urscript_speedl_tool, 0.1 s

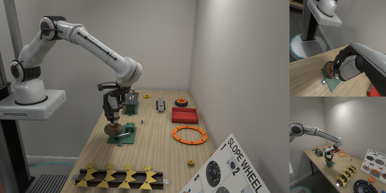R -142 461 901, 1 100 -1, -51 1 86, 26, tips 21 43 177, 34 90 178, 9 91 178, -14 57 94, -30 56 85. Base. Camera 1403, 0 36 93, 100 -1 0

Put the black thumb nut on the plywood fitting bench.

speedl(in_tool([0.000, 0.000, 0.000, 0.00, 0.00, -0.04]), a=5)
rq_move(237)
set_thumb([0.010, 0.070, -0.017])
set_index([-0.006, -0.032, -0.010])
set_middle([-0.005, -0.028, -0.013])
set_ring([0.000, 0.001, -0.014])
set_little([0.005, 0.005, -0.015])
set_base([0.000, 0.000, 0.00])
